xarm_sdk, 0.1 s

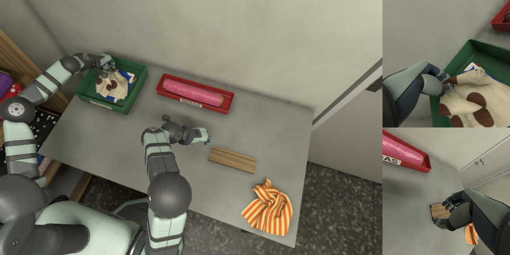R 483 -194 136, 0 0 -100, 63 -77 0, 33, tips 12 17 104, 18 62 105, 3 62 105, -11 62 102. L 693 308 105, 7 1 -100, -100 1 -7, 0, tips 13 -36 103, 18 -47 105, 3 -47 105, -11 -42 102. Base. Camera 177 -281 957, 39 15 -91, 34 -94 -1
right.set_servo_cartesian([482.6, -193.5, 135.8, 180.0, 0.4, 39.3])
right.set_gripper_position(350)
right.move_thumb(12.1, 16.5, 104.4)
right.move_index(17.8, 62.3, 105.1)
right.move_middle(2.9, 62.4, 105.2)
right.move_ring(-10.8, 62.4, 102.0)
left.set_servo_cartesian([693.3, 308.2, 105.4, -175.9, 0.5, -90.3])
left.set_gripper_position(0)
left.move_thumb(12.5, -35.5, 103.3)
left.move_index(18.0, -47.5, 105.4)
left.move_middle(3.4, -46.7, 104.9)
left.move_ring(-10.7, -41.8, 102.4)
base.move(0.0, 0.0, 0.0)

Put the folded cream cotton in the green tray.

right.set_servo_cartesian([482.5, -193.6, 135.8, 180.0, 0.4, 39.3])
right.move_thumb(12.2, 16.3, 104.4)
right.move_index(17.7, 62.4, 105.1)
right.move_middle(3.0, 62.4, 105.2)
right.move_ring(-10.8, 62.0, 102.0)
left.set_servo_cartesian([713.2, 308.1, 84.3, -177.0, 0.3, -90.3])
left.move_thumb(14.3, -47.5, 97.7)
left.move_index(17.2, -38.2, 102.0)
left.move_middle(3.7, -42.4, 102.9)
left.move_ring(-10.7, -41.7, 102.4)
base.move(0.1, -0.2, 0.0)
